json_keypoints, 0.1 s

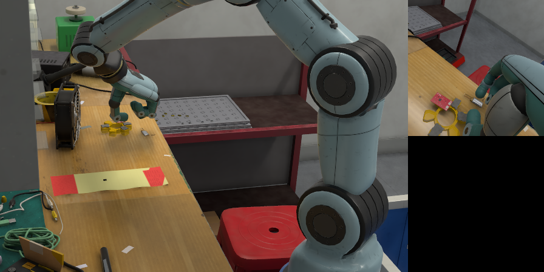R 520 -564 37, 5 -19 -98, -97 -25 0, 12, tips 21 34 127, 21 77 130, 8 51 88, -12 48 78, -26 46 71. Camera 783 917 690, -26 -87 -42, -96 27 5
{"arm": {"points": [514.7, -541.2, 155.0, 536.0, -559.5, 37.3, 505.0, -567.7, 37.3], "thumb": [20.9, 34.4, 127.5], "index": [20.6, 77.2, 129.8], "middle": [7.5, 51.4, 87.8], "ring": [-11.8, 48.0, 78.3], "little": [-25.6, 46.0, 70.7]}}

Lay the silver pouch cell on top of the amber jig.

{"arm": {"points": [507.6, -528.7, 152.9, 530.7, -544.8, 35.1, 500.7, -556.1, 35.1], "thumb": [20.9, 34.3, 127.5], "index": [20.5, 76.9, 129.6], "middle": [7.5, 51.6, 88.1], "ring": [-11.9, 48.2, 78.1], "little": [-24.9, 46.1, 70.2]}}
